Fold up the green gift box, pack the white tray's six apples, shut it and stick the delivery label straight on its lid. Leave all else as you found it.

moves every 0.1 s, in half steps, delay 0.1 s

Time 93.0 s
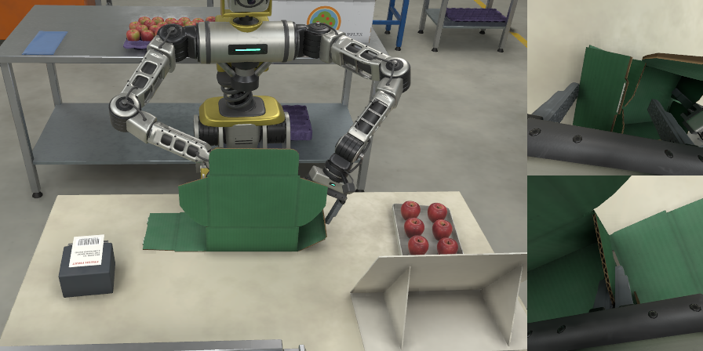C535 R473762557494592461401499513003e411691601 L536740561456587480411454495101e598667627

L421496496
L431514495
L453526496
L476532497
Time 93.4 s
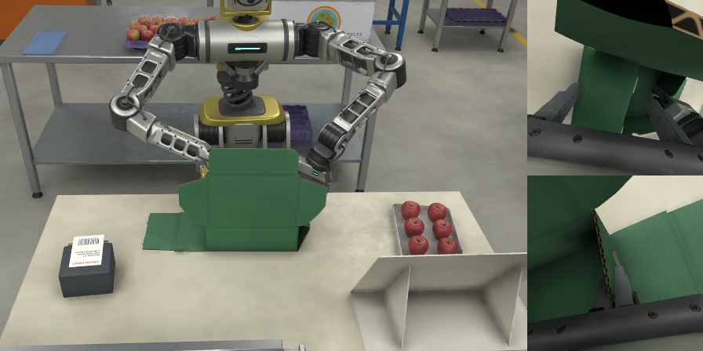C535 R473762557494592461401499513003e412691601 L525735561456587480411454495098e593664623

hold
hold
L493536498
L496538498500502506490
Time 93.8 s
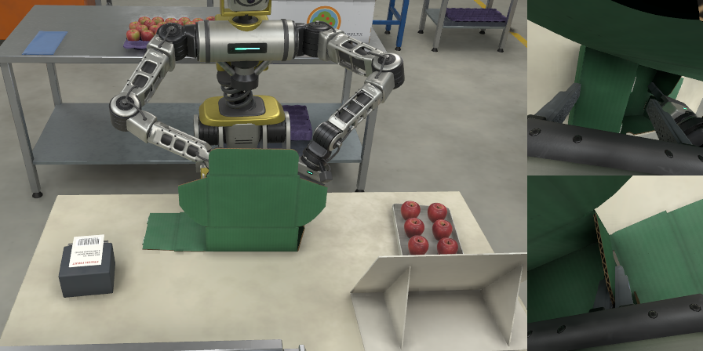C535 R473762557494592461401499513003e412691601 L524735560455587480412453495097e593664622

L501540499500504500500
L504542499502504493480
L510544499502502485500
L510540499501502477485e471484480
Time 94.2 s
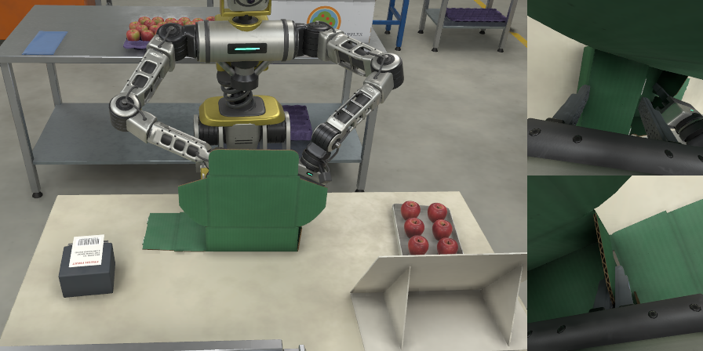C535 R473762557494592461401499513003e412691601 L524737561461590481409459496070e591663621

L516542499501502472500e467482479
L514536498503500470489
L517536498502500469500
L514532498502500466500
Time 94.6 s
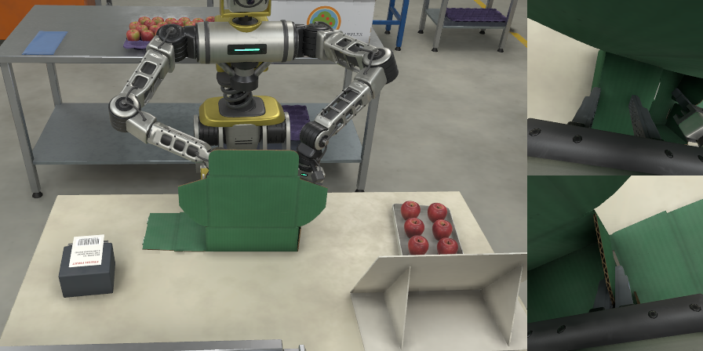C535 R473762557494592461401499513003e411691601 L527740561485597482401484496042e583657616

L509530498503500468500
L504528499503500468500
L503526497502500466500
L501524499502500469500
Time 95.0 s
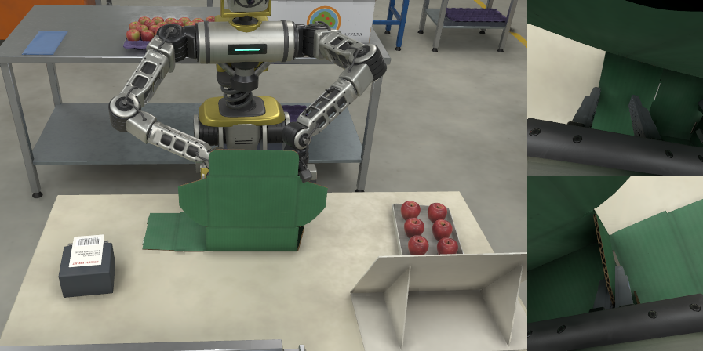C535 R473762557494592461401499513003e411691601 L529741561507598483400507495043e571654611

L500522497501502472500
L501520499503502473500e457522485
L501518499503500476500e458522487
L503514497500500482497e468512491
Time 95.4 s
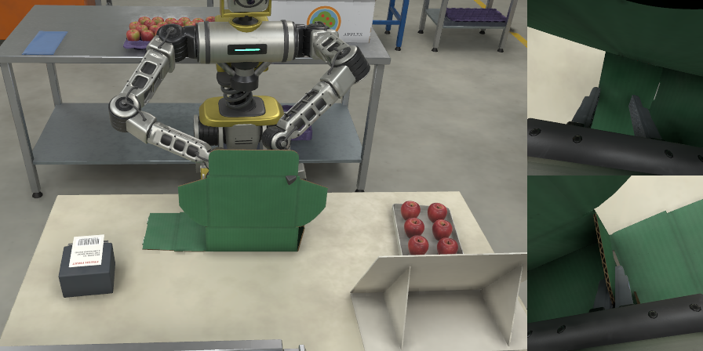C535 R473762557494592461401499513003e411691601 L529743561530594484404529496044e560656608

L500506497496502487497e486510496
L506502497499502493517
L513500499500500497500
L520500498500500506529
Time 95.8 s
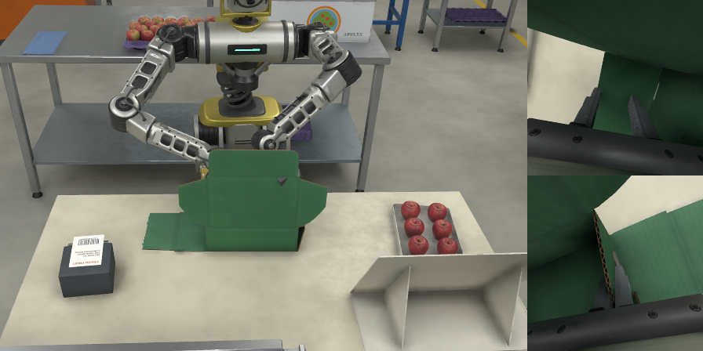C535 R473762557494592461401499513003e411691601 L529742561538591483407538496057e559657608

L520502498499500514500
L518506500500500524500
L514512498498500531500
L511516498500500535500
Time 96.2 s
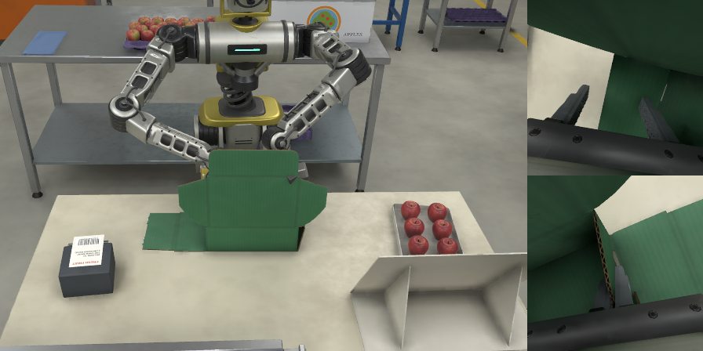C535 R473762557494592461401499513003e411691601 L533743561522596481402521496074e571656611

L509518498500498535500
L507518499498498534500
L506518497500500533500e548520524
L504516499500500527500
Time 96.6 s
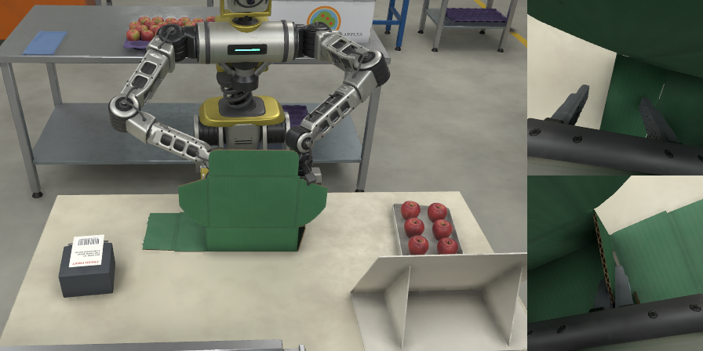C535 R473762557494592461401499513003e411691601 L533745561498598480400497496074e583661616

L503514497499500523500
L503512497499500514500
L506508497500500506503
hold
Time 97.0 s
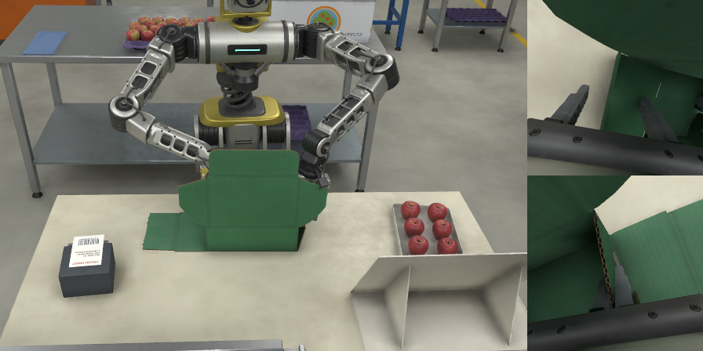C535 R473762557494592461401499513003e411691601 L533746561483596480402482496074e588663619

hold
hold
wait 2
L490500495494498503482
L479494492488498508471
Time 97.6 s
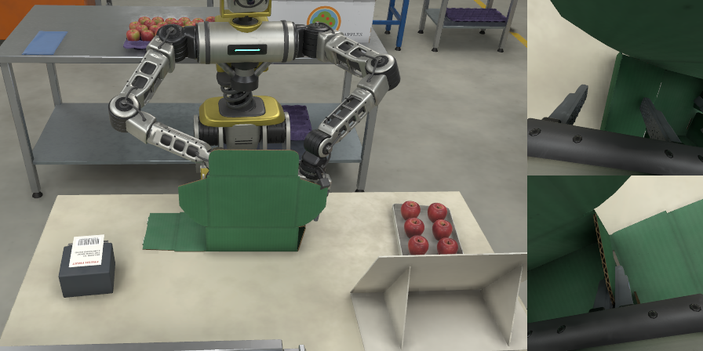C535 R473762557494592461401499513003e411691601 L533746561482596478402481496073e589663619

L475490490484496509500
L481494491485496508500
L485502492492498500500
L495512494498500489496
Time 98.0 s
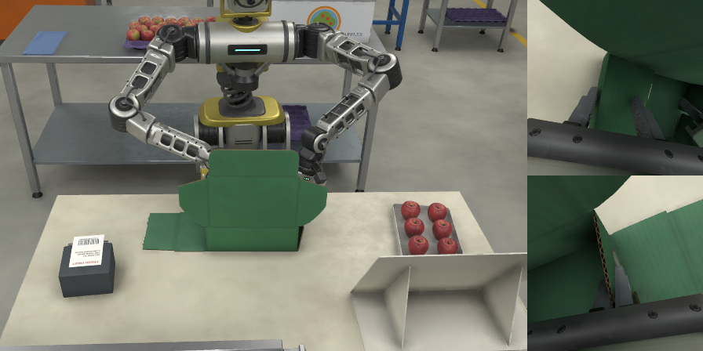C535 R473762557494592461401499513003e411691601 L528744560479592468403476496049e589663620

L500526494500500479500
L502536496501500475490e457498474
L507542496503500473500e455504474
L510546496503500476488e459508478
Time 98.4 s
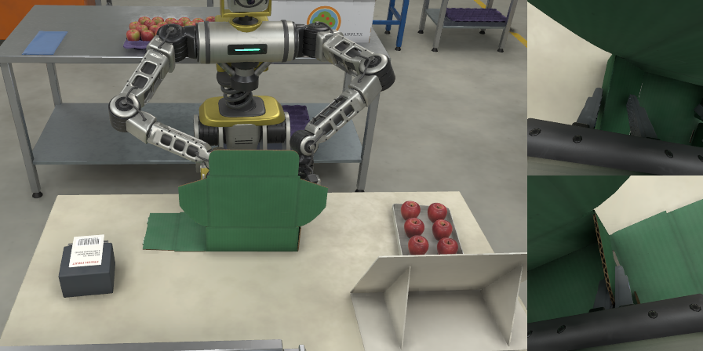C535 R473762557494592461401499513003e411691601 L529750559495595469400493496036e581663615

L515540492502500485500e474516486
L516534488502500493474e489518494
L520530487
L516526485
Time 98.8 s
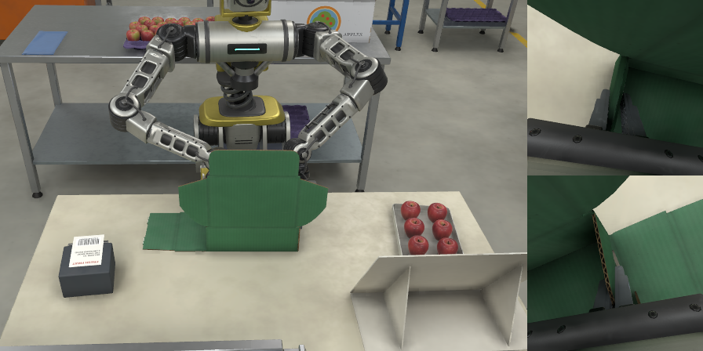C535 R473762557494592461401500513003e411691601 L531754558501595469400500496012e578664613

L512524489
hold
hold
hold
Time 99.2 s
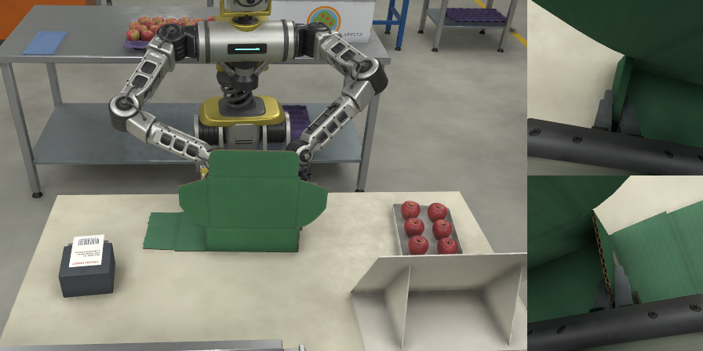C535 R473762557494592461401500513003e411691601 L532754558500595469400499497009e579665614

hold
hold
hold
L506534492500498500507
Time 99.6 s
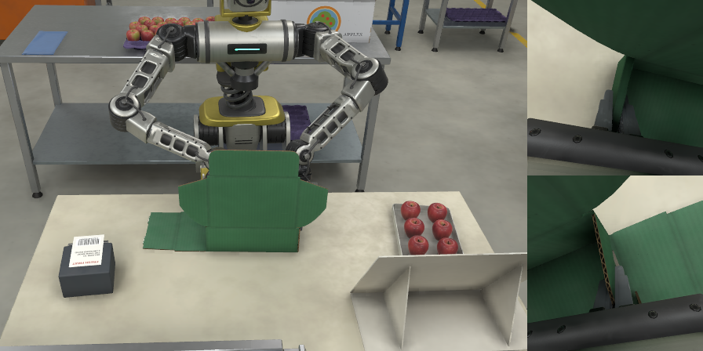C535 R473762557494592461401500513003e411691601 L532754558501595469400500497008e579665614

L506546492
L506552495501498499507
L501548499
L500546500
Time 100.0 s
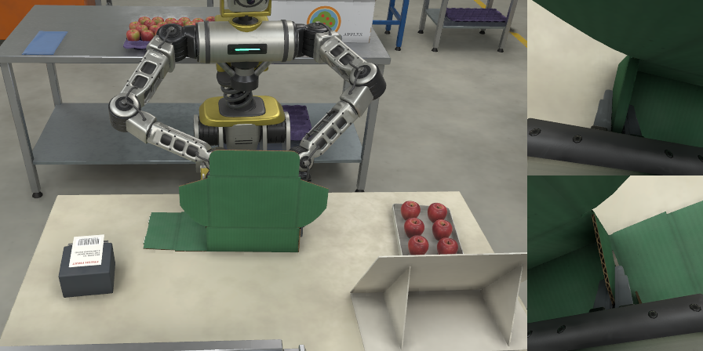C535 R473762557495592461401500513003e411691601 L532760557501595468400500497010e577669613

L500546500
L500546500
R500506494500500500500 L500504494
hold
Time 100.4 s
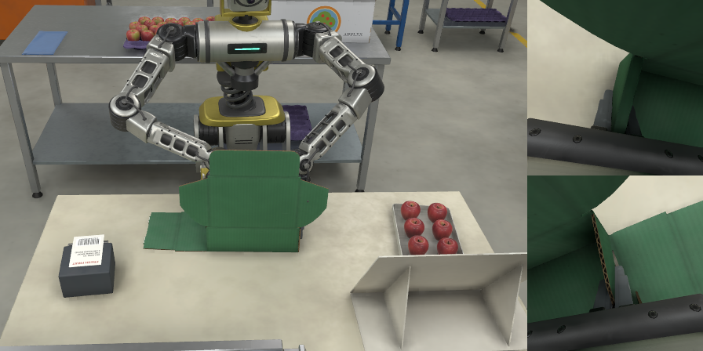C535 R473762557495592462401500513003e411691601 L532761557501596470400500496009e577670613

R502506496500500500500
R500506500
hold
L501508499497500497510
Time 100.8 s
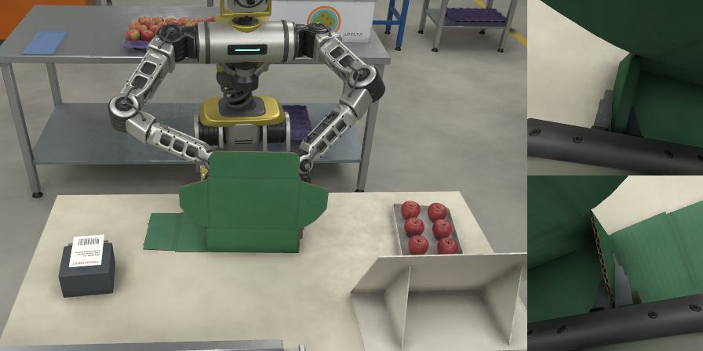C535 R473762556495592462401500513002e411691601 L532761557501596470400500496009e577670613

L506516500498500491500
L508526500495500486505
L511536503497498481500
L512542505498498483500
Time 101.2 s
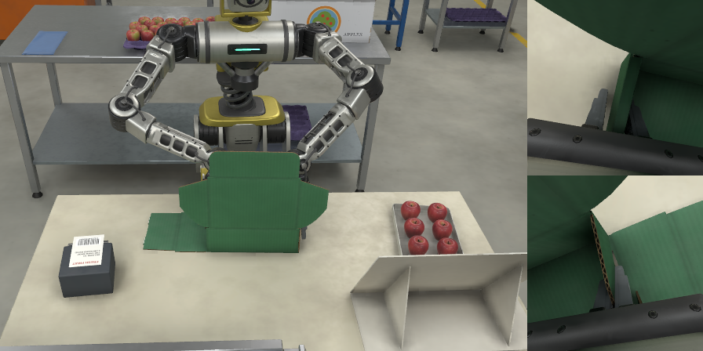C535 R473762556495592462401500513002e411691601 L533761556507595469400507497024e575669612

hold
hold
hold
L510540505
L505534506499496499500e504530504
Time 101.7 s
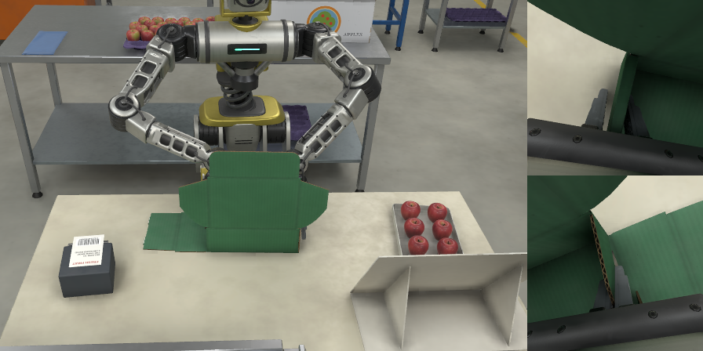C535 R473762556495592462401500513002e411691601 L533761556508595469400508498023e574669612

L500528506497496506500
L498522504497496508500
L497518506497498508500
L498518504496498504500
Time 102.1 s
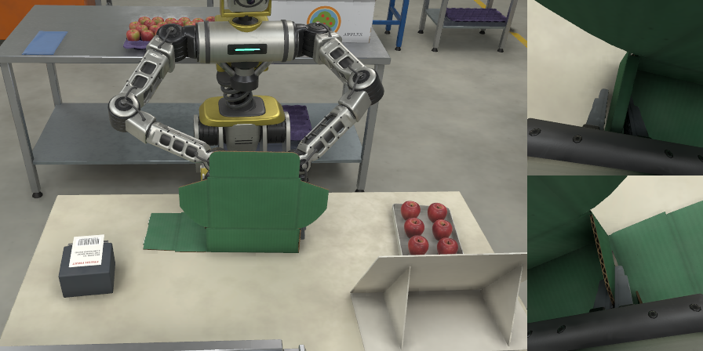C535 R473762556495592462401500513002e411691601 L532761556502595469400501497022e578672614

L501518504
hold
hold
L507526505498500491500
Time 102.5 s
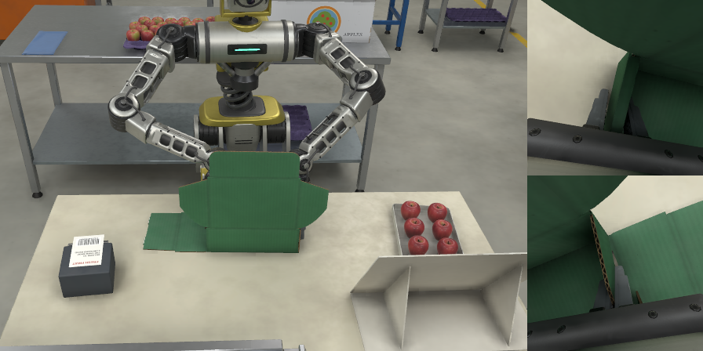C535 R473762556495592462401500513002e411691601 L532761556501595469400500496022e578672614

L511530506498500486500
L512536505498500483500
L512540505498500483500
L512540505
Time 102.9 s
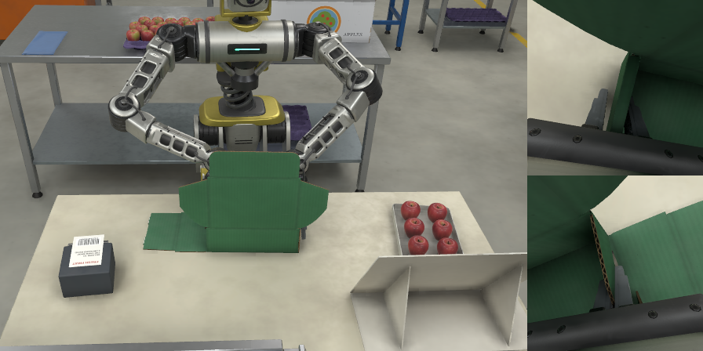C535 R473762556495592462401500513002e411691601 L533761556509595469400508497024e575671612

hold
L511540506498496491500
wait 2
L507530505499496499500
L501518504497496506476
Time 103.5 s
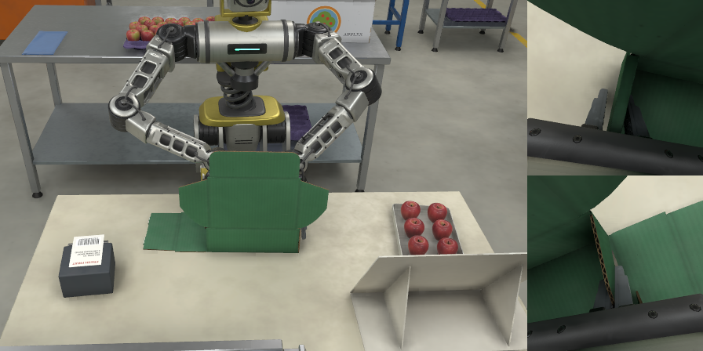C535 R473762556495592462401500513002e411691601 L533761556507595470400507497022e576672613

L498512504497498508500
L497510503495498510500
L497510503
hold
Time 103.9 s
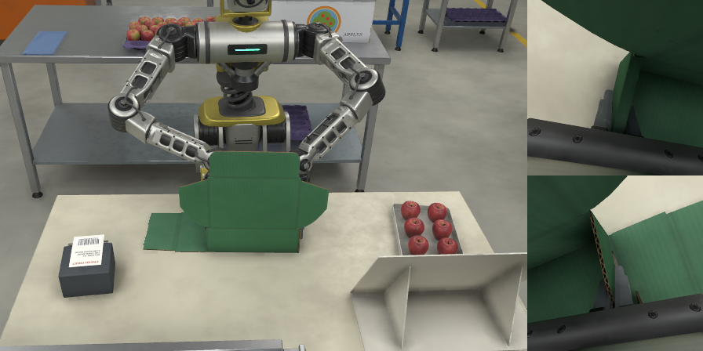C535 R473762556495592462401500513002e411691601 L532761557501595470400500496009e578672614

hold
hold
hold
L501516501494500497507
L501522501495500494500
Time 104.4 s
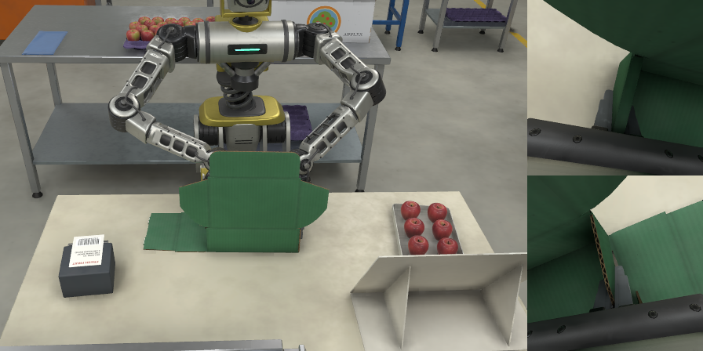C535 R473762556495592462401500513002e411691601 L532761557502595470400500496009e578672614

L504528502496500493500
L506532503496500490500
L507536502498500489500
L507538502498498489507
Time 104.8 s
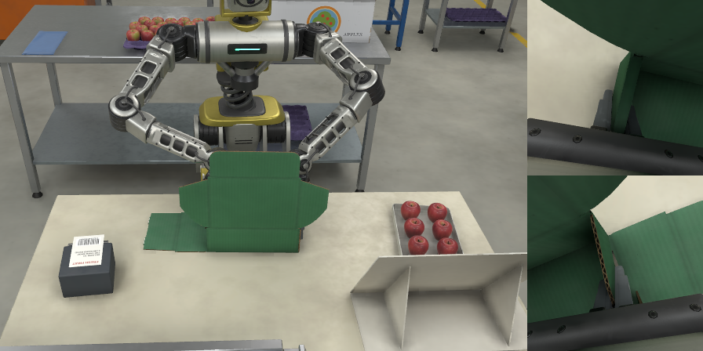C535 R473762556495592462401500513002e411691601 L532761557503595469400502497010e578672614

hold
hold
hold
hold
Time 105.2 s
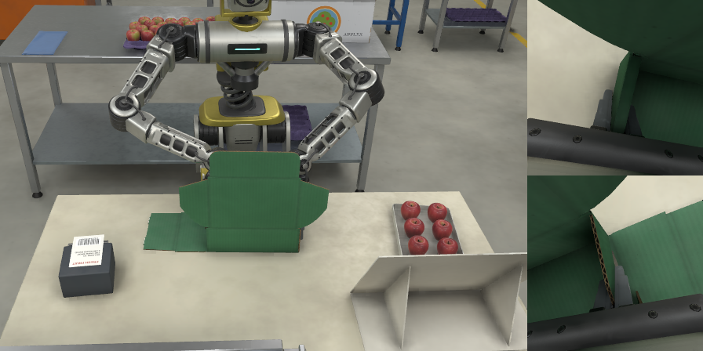C535 R473762556495592462401500513002e411691601 L532761557504595469400503497010e577672614

hold
L511540503498498486511
L514540504498498480500
L513540502498496480500
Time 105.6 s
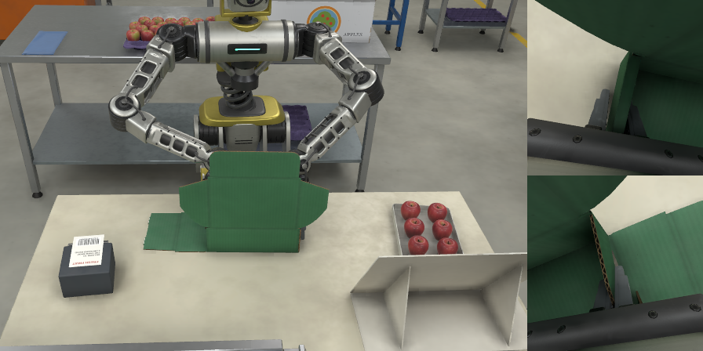C535 R473762556495592462401500513002e411691601 L534762557510595470400509497021e576672613

hold
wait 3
L504540502
L504540502496498496500
L499536501496498501500e494512500
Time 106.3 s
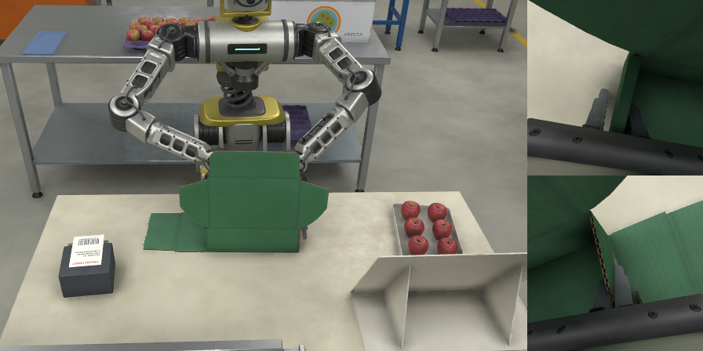C535 R473762556495592462401500513002e411691601 L534762557510595470400509497021e575672613

L496528501497498508500
L493520501495498512500
L493514501494498511500
hold
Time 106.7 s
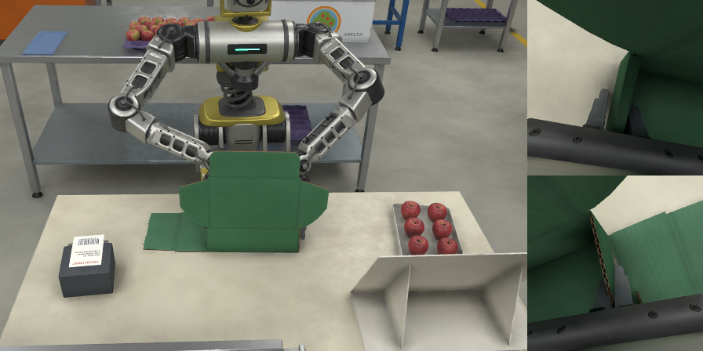C535 R473762556495592462401500513002e411691601 L532761557502595469400501497021e578672614

R500506500 L499514501496498501500
hold
L500516503
R500506500499500501513 L500516503499500499478
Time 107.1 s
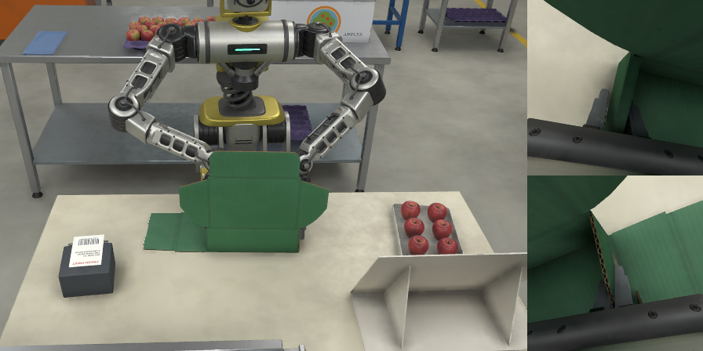C535 R473762556495592462401500513002e411691601 L532761556501595468400500496021e578672614

hold
L500516503497500500500
hold
R501502501501500499500
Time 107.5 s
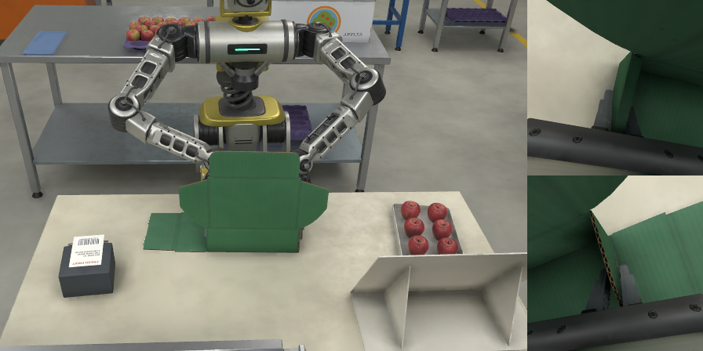C535 R473762556495592462401499513015e411691601 L532761557501595469400500496009e578672614

R502482509509500498500
R504454513514500498500
R502424509514502498500
R501408507514502498500
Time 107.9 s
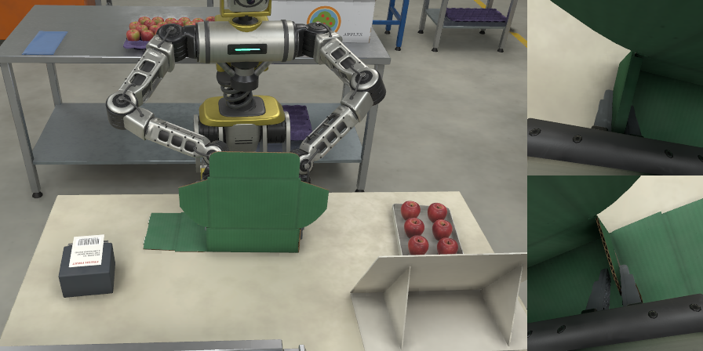C535 R473753559496595470401500513015e409687601 L532761557501595469400500496009e578672614

R501414501513500499500e493456490
R497434500510498499500e493460493
R477464499508492500500e477478505
R452490500508484500500e457490518
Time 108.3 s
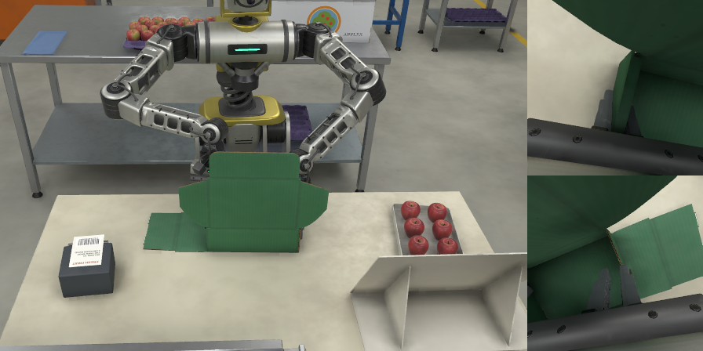C535 R471738559497597477401500511015e407679600 L532761557501595469400500496009e578672614

R424508499510478499500e435494532
R402514497510478499500e427496542
R394526496508486500500e433500545
R393534495508494500500e437496546
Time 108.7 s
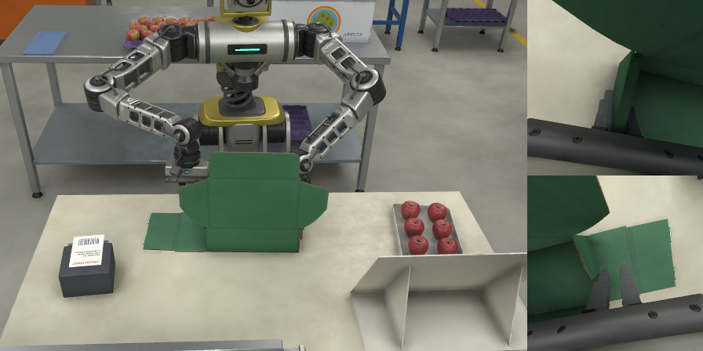C535 R452741559501599483400500496015e392678608 L532761557501595469400500496009e578672614

R393540495
R394540493506500500500
R397544493506500500500
R408548494504500502500
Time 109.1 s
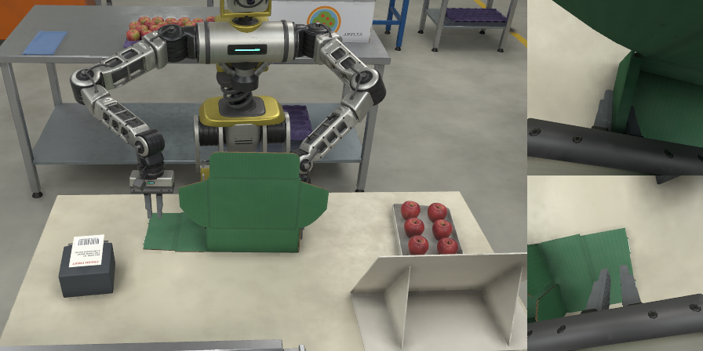C535 R429749558501599488400500495015e382679617 L532761557501595469400500496009e579672614

R439552496
R473550497501500501500
R493532498
hold
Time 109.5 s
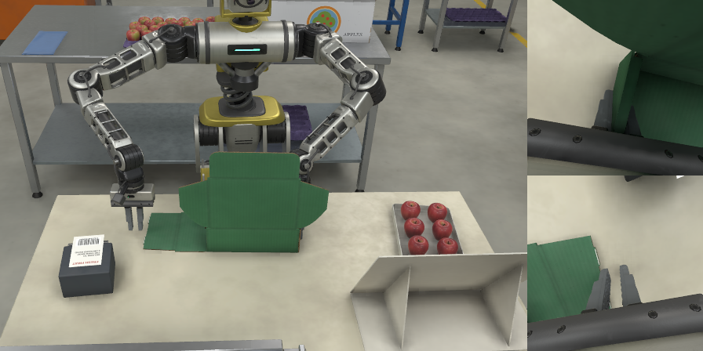C535 R420759557500599489400500495015e381682619 L532761557501595469400500496009e579672614

hold
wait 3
R500498500
hold
hold
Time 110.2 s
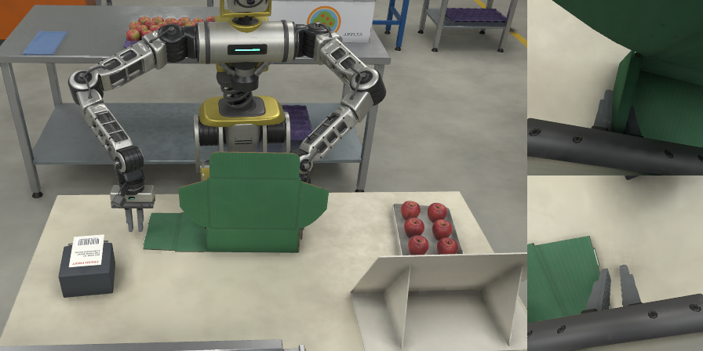C535 R421758558500599489400499495015e381681619 L532761557501595469400500496009e578672614

hold
R501512499501502499500
R504524499
R506528500500502500500
R506524500500502500500 L499516501
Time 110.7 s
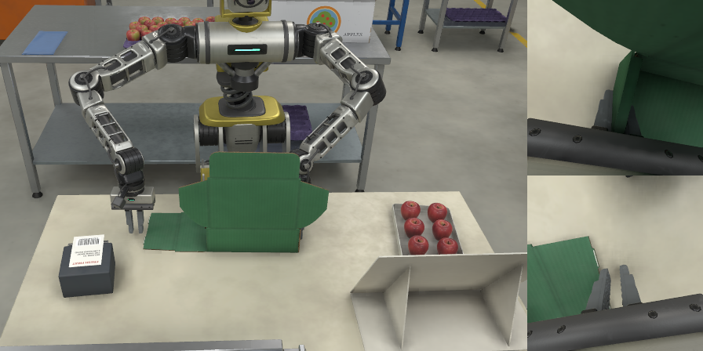C535 R421761558501599490400500496015e382683619 L532761557501595469400500496009e579672614

R514516501 L497516503
R521506500 L494516503
R523502501 L491516502
R518500500 L490516501
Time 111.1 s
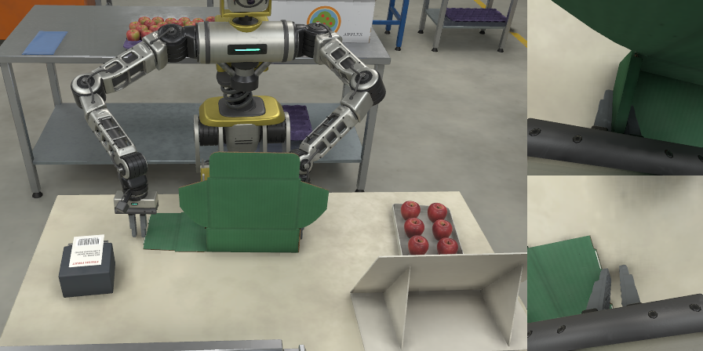C535 R423764558499599489400499498013e383684618 L532761557501595469400500496009e578672614

R518486500 L489516502
R523470498e500484494
R530458500
R535452500 L487516501
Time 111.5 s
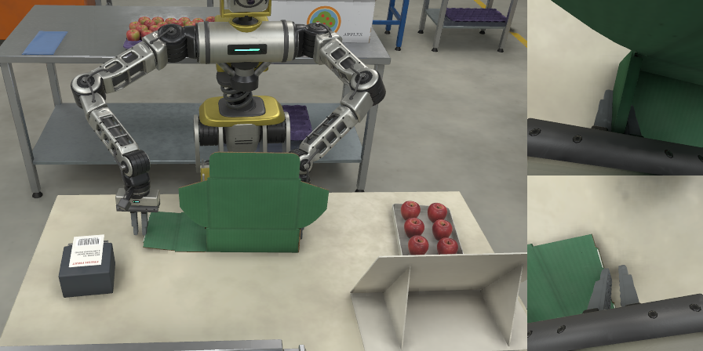C535 R424760558498599490400498498012e383681617 L532761557501595469400500496009e578672614

R538458501
R534468499
R507490499 L493516501
R482510498 L499516501
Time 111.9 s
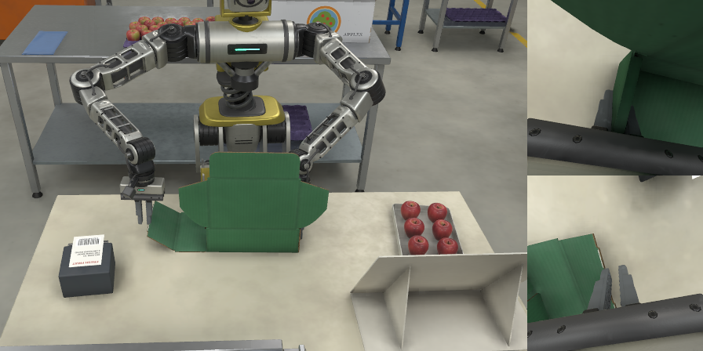C535 R428751558499599489400498497013e383679617 L532761557501595469400500496009e578672614

R469534498
R473546497
R482552498
R489546499
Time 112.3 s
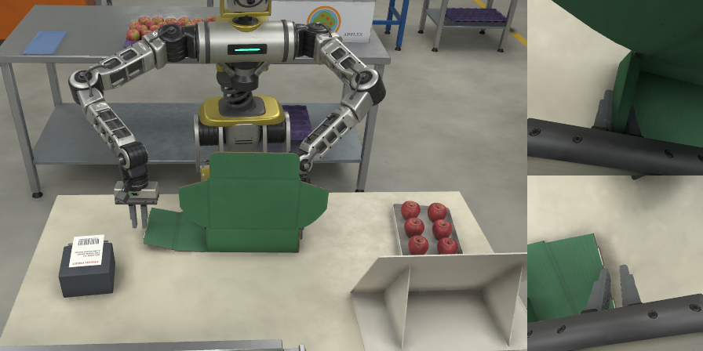C535 R422758558500599490400500497015e382682619 L532761557501595469400500496009e578672614

R494528500
L500516503
R501502499
hold
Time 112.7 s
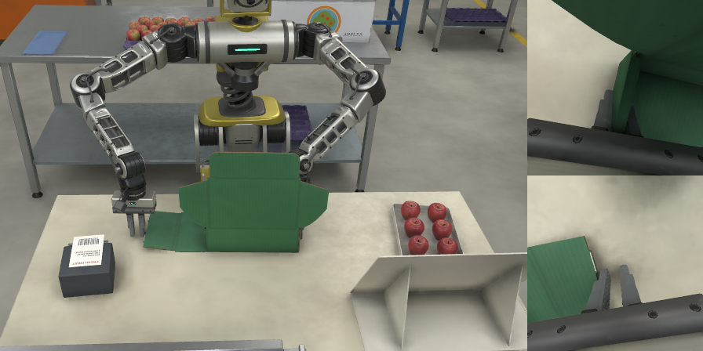C535 R421763558501599489400500497015e382683619 L532761557501595469400500496009e578672614

R503500500
R513500502
R521498502
R520494501499500493500
R517486501498498483500
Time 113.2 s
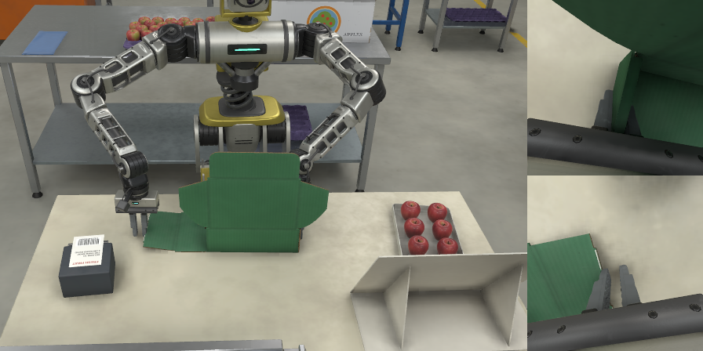C535 R423763558500599489400500497014e382684619 L532761557501595469400500496009e578672614

R520480501496498474500
R524476500493500469500
R528474499490502466500
R531472496489502464509e477486526
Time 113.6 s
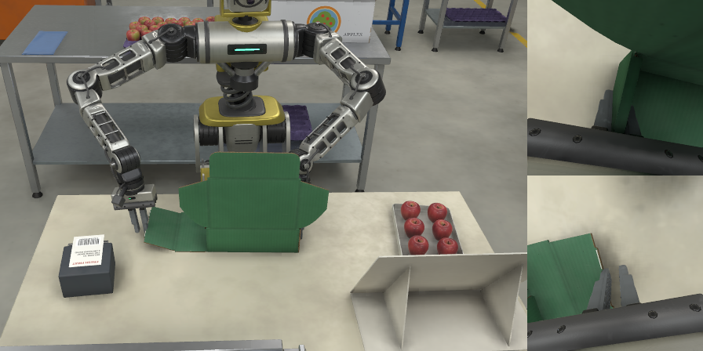C535 R425758558518597485402518497013e377682624 L532761557501595469400500496009e578672614

R536470495489502464500e480490526
R541468495489502464522e485498522
R543474494490504468500
R544478492491506473515 L496516501
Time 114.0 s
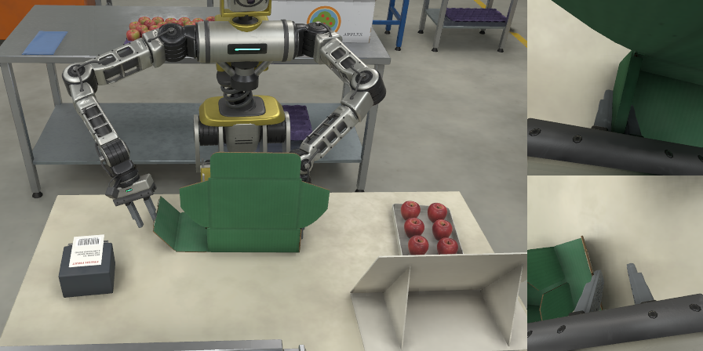C535 R432751557541588477409542497042e374681629 L532761557502595469400500496009e579672614

R555484496493504480500
R564488496494504484510
R570488496497502481500
R567486499500500476504
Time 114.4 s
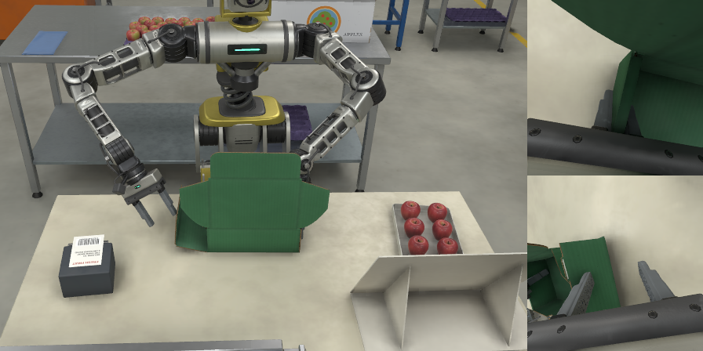C535 R444748557553580471416555497066e375683628 L532761557502595469400500496009e579672614

R559490500501500477500
R548496500501500483500
R528500499500500492500
R510502499
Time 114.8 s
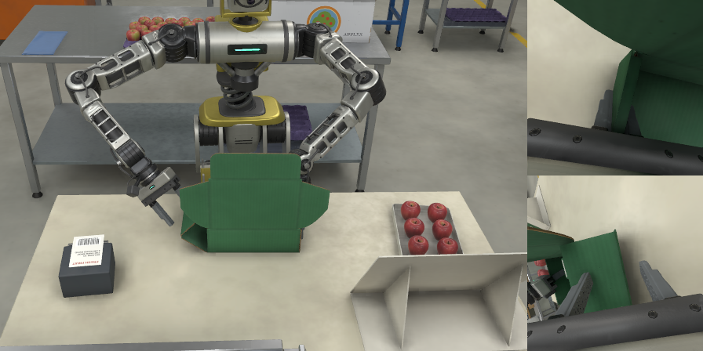C535 R456745557564571471425567497070e377686626 L532761557502595469400500495009e579672614

hold
hold
R518498500502500496489
R538494501502500493484
